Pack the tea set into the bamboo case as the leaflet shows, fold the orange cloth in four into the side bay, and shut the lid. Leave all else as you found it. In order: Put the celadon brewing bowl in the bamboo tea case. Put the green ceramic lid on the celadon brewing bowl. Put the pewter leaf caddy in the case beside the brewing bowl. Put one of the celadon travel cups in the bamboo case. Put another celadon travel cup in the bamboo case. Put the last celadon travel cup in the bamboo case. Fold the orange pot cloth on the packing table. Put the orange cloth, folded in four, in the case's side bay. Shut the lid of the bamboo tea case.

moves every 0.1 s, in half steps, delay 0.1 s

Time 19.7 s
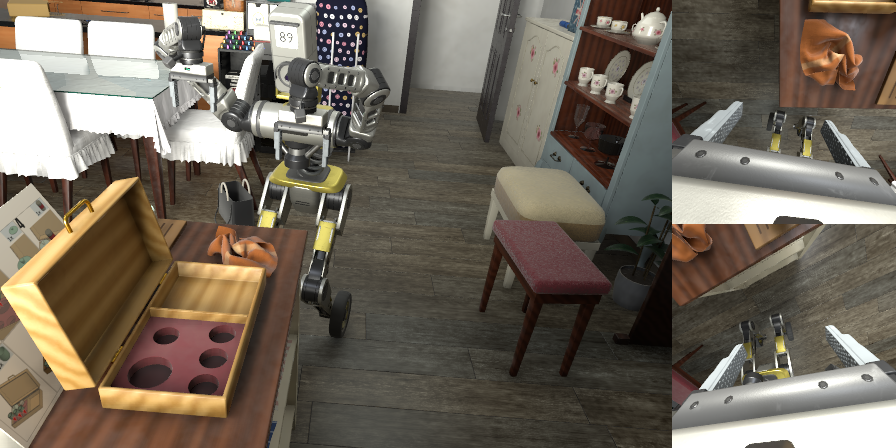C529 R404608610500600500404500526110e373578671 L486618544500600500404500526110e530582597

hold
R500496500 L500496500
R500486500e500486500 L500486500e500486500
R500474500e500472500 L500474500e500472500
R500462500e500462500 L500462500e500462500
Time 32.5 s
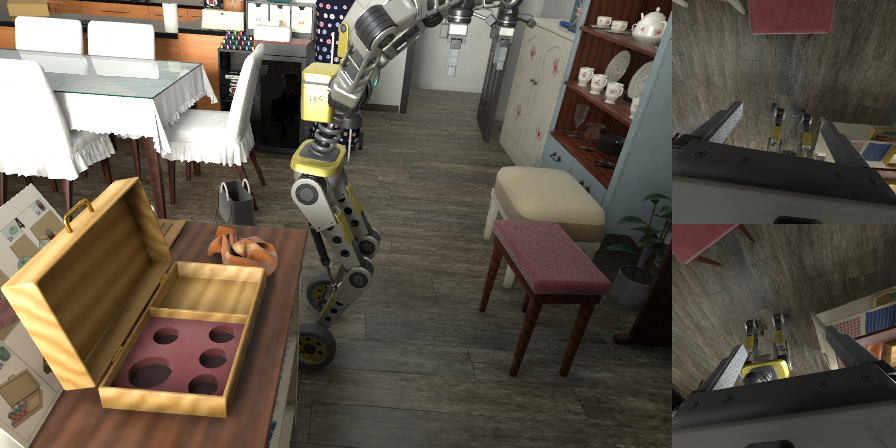C529 R586571603500600500476500403110e526540570 L651581687500600500476500403110e600545727

B548497431
B550496429
L501500498 B552496426
B554496423
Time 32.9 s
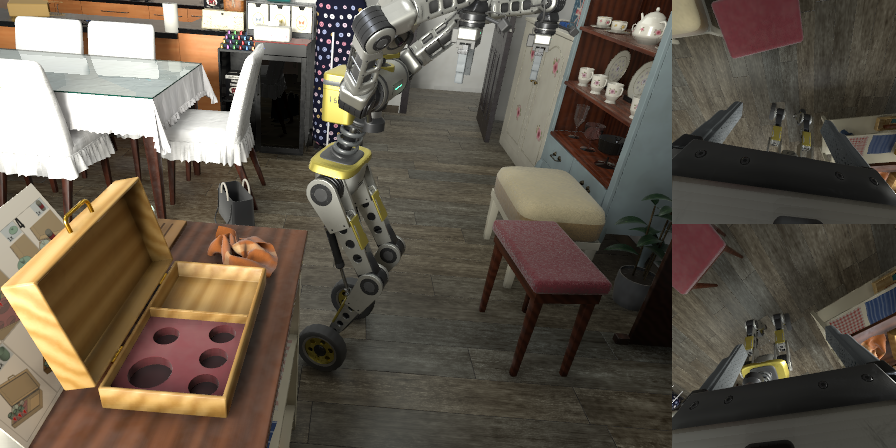C529 R589571586500600500459500409110e525540565 L668581656500600500459500409110e622545708

B555496421
B556496419
R498500499 B558496418
B559496416
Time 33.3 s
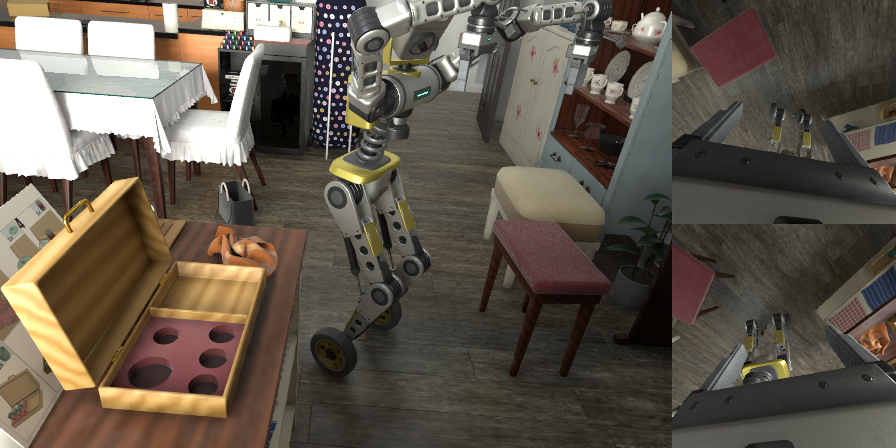C529 R588571563500600500439500421110e520540558 L681581613500600500439500421110e648545674

B560495415
B560495414
B561495413
L498500500 B561495412
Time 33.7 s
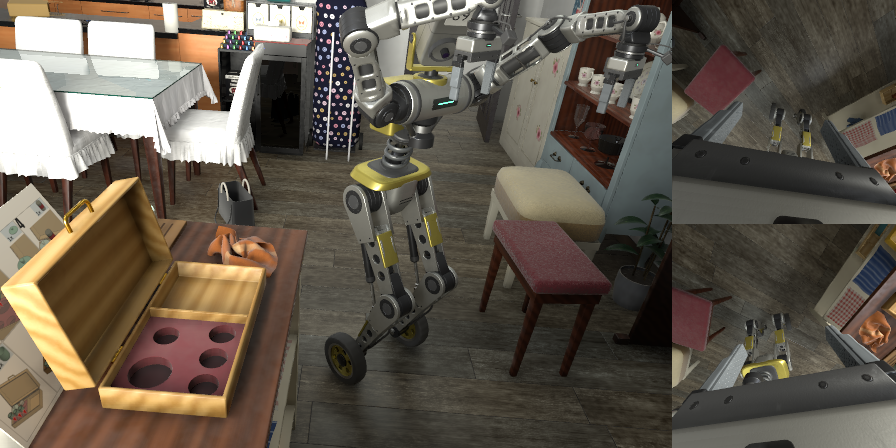C529 R580571537500600500419500442110e512540550 L683581558500600500419500442110e671545620

B562495412
B562495412
B561495412
B561495413
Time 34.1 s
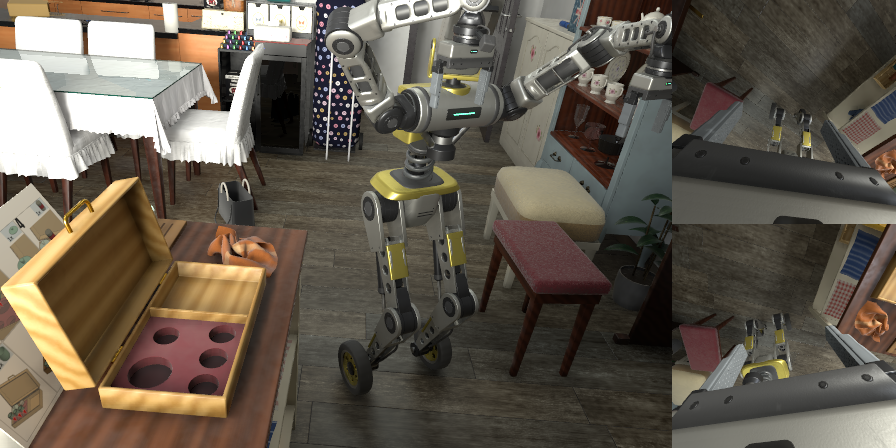C529 R568571518500600500408500462110e506540546 L673581514500600500408500462110e675545583

B560495414
B560495415
B559496416
B558496417
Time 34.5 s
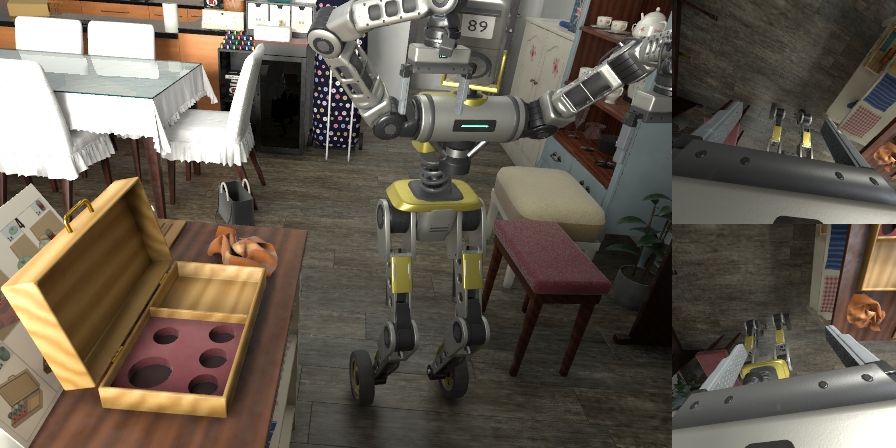C529 R549571500500600500401500487110e497540544 L650581470500600500401500487110e670545536

L500500500 B556496419
B555496421
B554496423
B552496426
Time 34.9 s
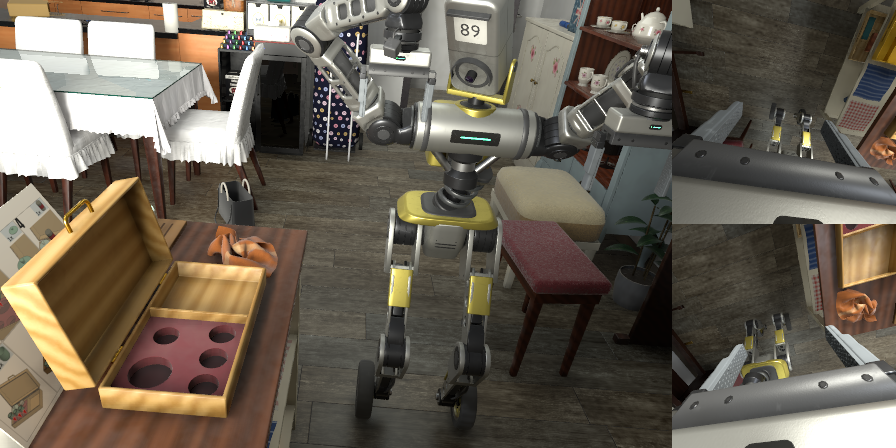C529 R526571488500600500401500515110e487540544 L615581431500600500401500514110e650545485

B550497429
B548497431
B546497434
B544497438
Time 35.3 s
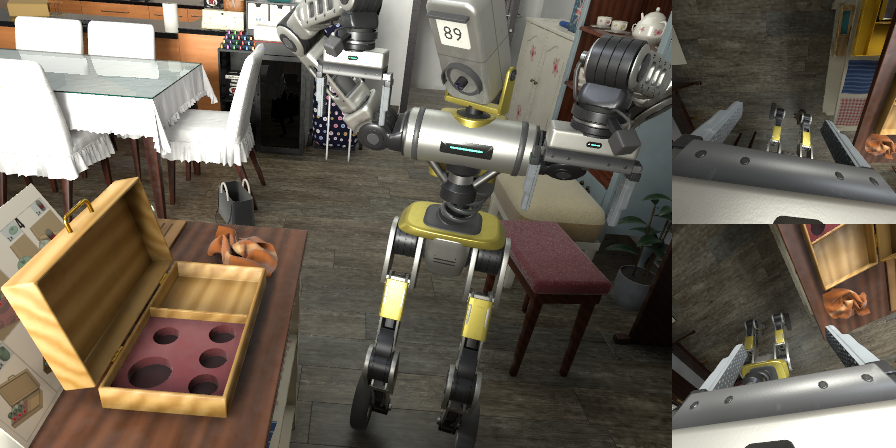C529 R506571483500600500406500535110e480540546 L581581408500600500406500535110e627545455

B541498441
B539498444
B536498448
R500500500 L502500501 B534499452
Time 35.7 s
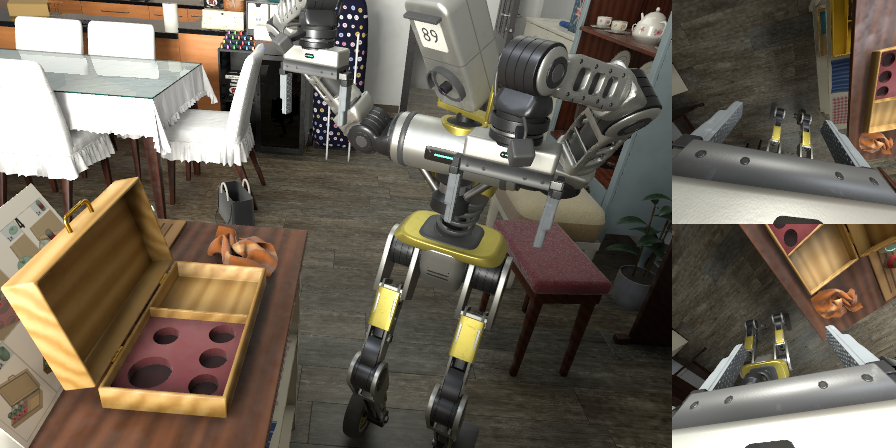C529 R489571482500600500414500551110e475540549 L550581396500600500414500551110e604545434

B531499456
B528499461
B525499465
R500500500 B522500469
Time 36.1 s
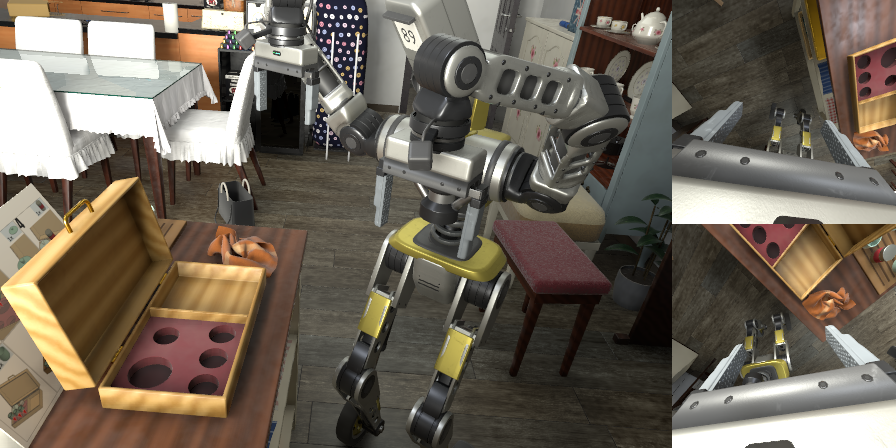C529 R478571483500600500420500560110e472540551 L529581390500600500420500560110e590545424

B518500473
B515500478
L502498501 B512499483
L503500499 B509500487
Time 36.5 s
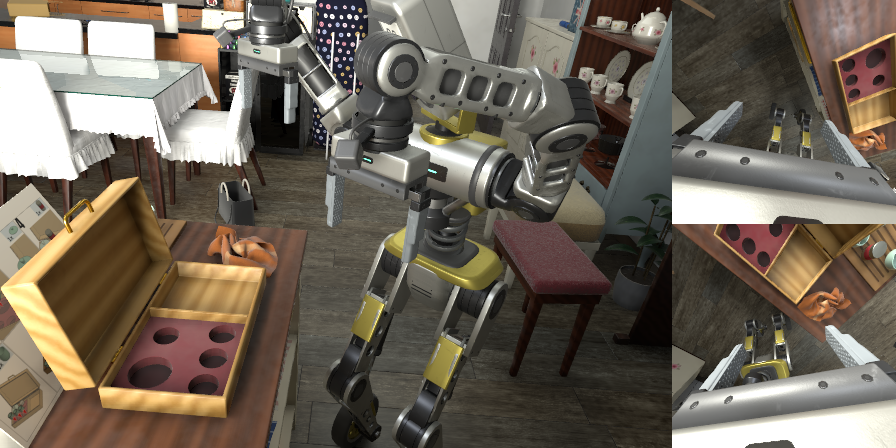C529 R470571484500600500426500567110e470540552 L513581388500600500426500567110e577545416

B506500492
R503500499
hold
hold
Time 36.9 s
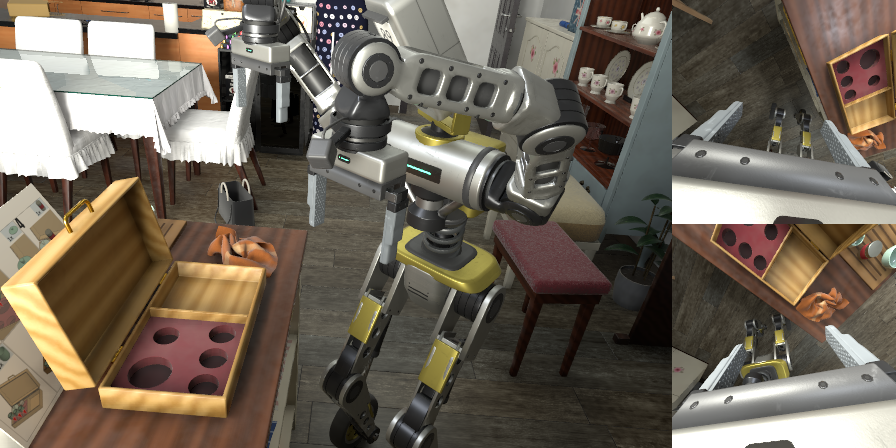C529 R468571485500600500427500569110e469540553 L508581387500600500427500569110e572545414

hold
hold
R467532525499512502500e469536524
R431564549499524504500e445572547
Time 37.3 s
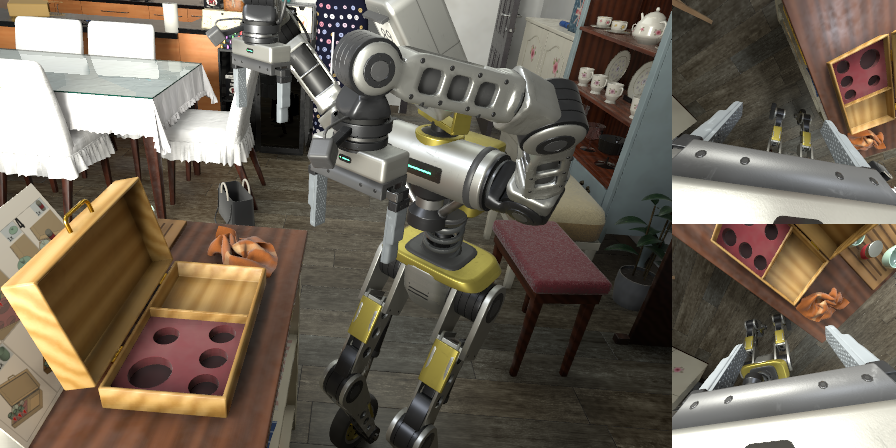C529 R468571485500600500427500569110e469540553 L508581387500600500427500569110e573545414

R407584567498530506500e448586563
R402588569498532508496e461588567
R404590570499534508500e467596563
R401592571499536508500e475600557
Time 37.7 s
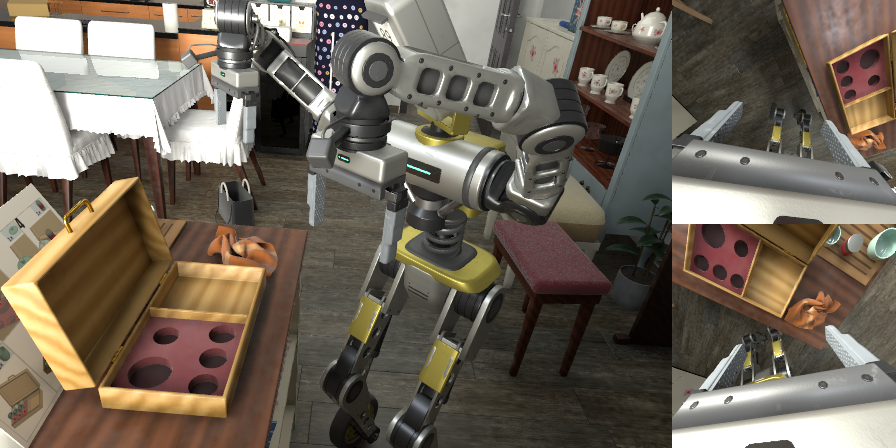C529 R448589499495600499446499584106e457563568 L508581387500600500427500569110e573545414

R399592572499536508500e488594555
R401592573498536508497
R401590573498536508500
R399592572499536508500
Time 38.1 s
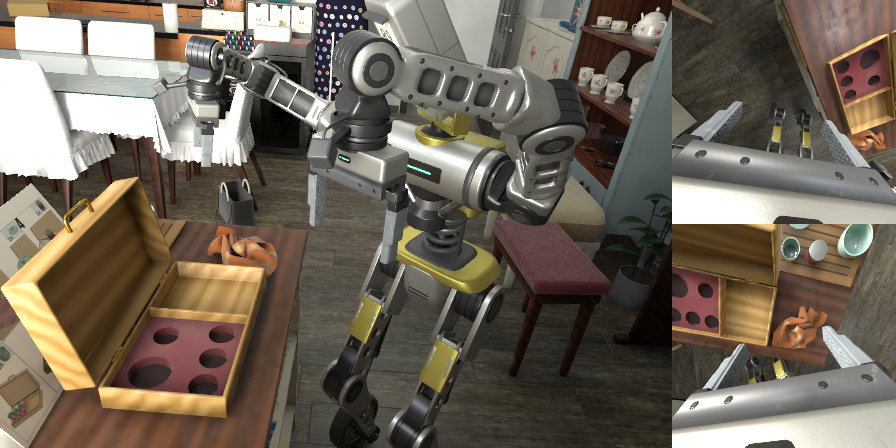C529 R429607512491600499467498594103e455578577 L508581387500600500427500569110e573545414

R399592572499536508500
R399592572499536508500
R399592572499536508500
R399592572499536508496
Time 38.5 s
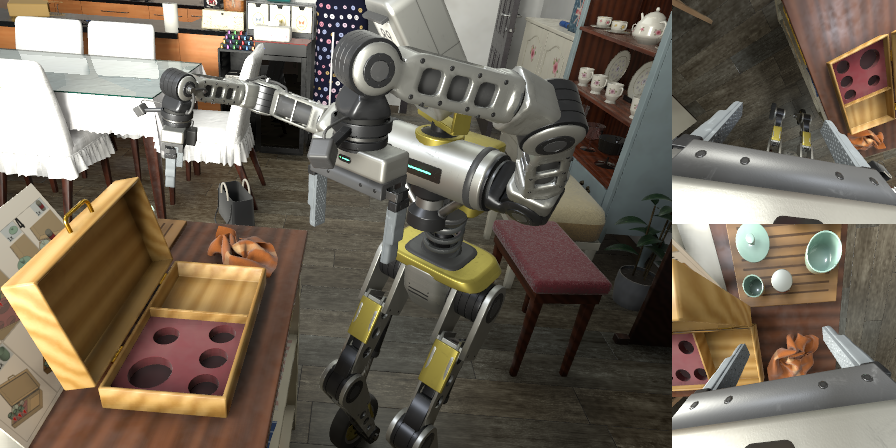C529 R408627528486599502493498600103e457590583 L508581387500600500427500569110e573545414

R399590572499536510500
R401588573499534510497
R407582567498530508500e478498470 Le501500498
R419568556498526508500e476502465
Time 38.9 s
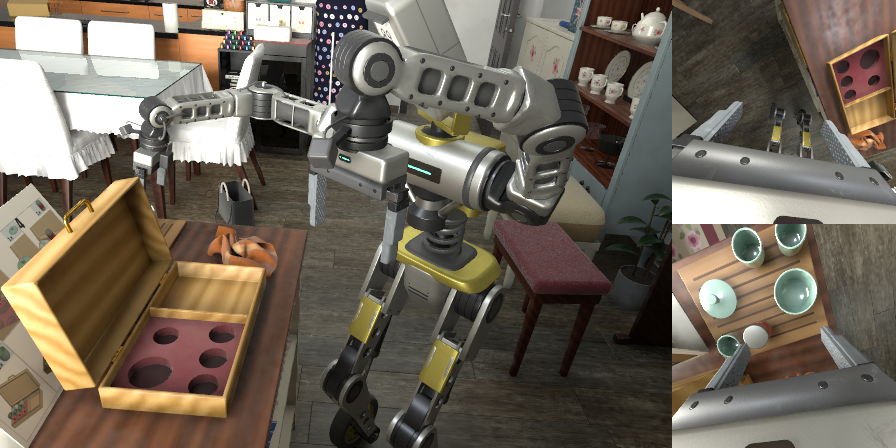C529 R387647544482598505520498598099e456592582 L508581387500600500427500569110e573545414

R450542532500516506500e481504473
hold
R496498494499500502500
hold
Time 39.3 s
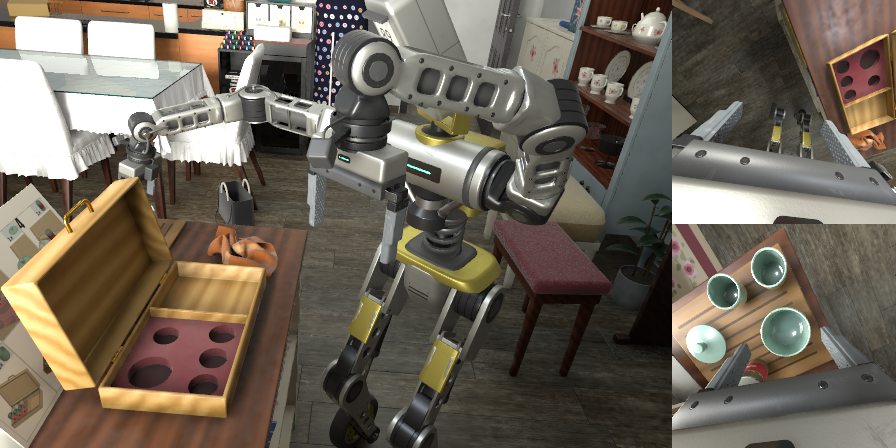C529 R376656552479598508532499595099e453593577 L508581387500600500427500569110e573545413

hold
hold
hold
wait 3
R497528503
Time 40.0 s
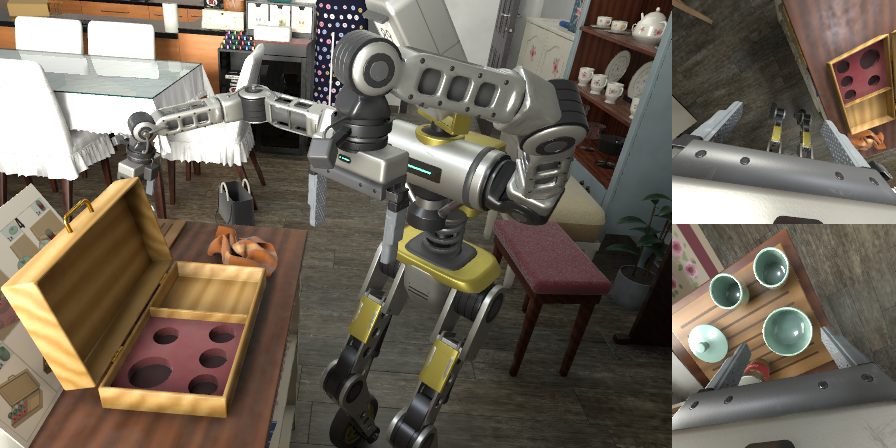C529 R376656551479598507532500595099e453593577 L508581387500600500427500569110e573545413

R493554508
R491558510
R492540506500500500475
R496520501
